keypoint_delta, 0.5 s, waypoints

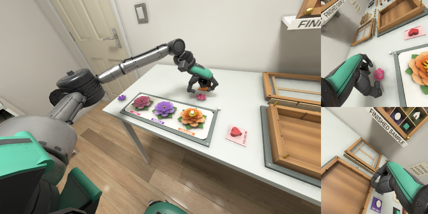R 468 197 141, 0 100 -1, 51 0 86, 0, tips 13 41 123, 18 52 125, 6 44 68, -10 41 61, -21 40 55. L 138 312 394, 0 100 -1, -100 0 6, 31, tips 16 -15 107, 16 -78 108, 6 -44 74, -10 -41 66, -21 -40 59. Base. Head 31 30. Camera 1166, -10 69 72, 99 15 0

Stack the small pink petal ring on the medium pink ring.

R500500500t500503499i500497499m500500500r500500501l500500500 L503517500505500500496500500t500497500i500502499m500500498r500500498l501500500 B500500500
